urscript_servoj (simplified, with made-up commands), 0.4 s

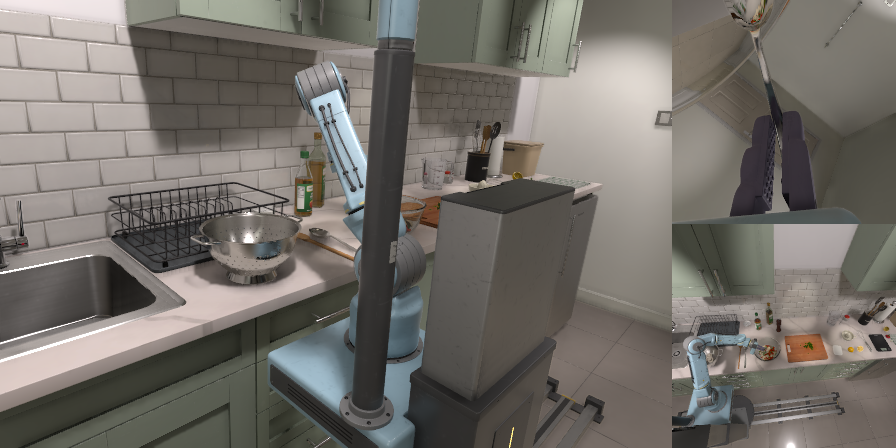R joints -4 32 -48 113 -84 52 157, 382 -408 1100, -31 -88 -36, 60 -48 64, 7. Torso joints 514. Base. Camera -441 653 1351, 68 -67 -29, -69 -72 5
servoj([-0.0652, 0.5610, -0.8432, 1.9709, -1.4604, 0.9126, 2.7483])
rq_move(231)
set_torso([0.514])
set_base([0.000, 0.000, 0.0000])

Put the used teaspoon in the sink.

servoj([-0.0697, 0.5217, -0.8307, 1.9686, -1.4292, 0.9201, 2.6951])
rq_move(254)
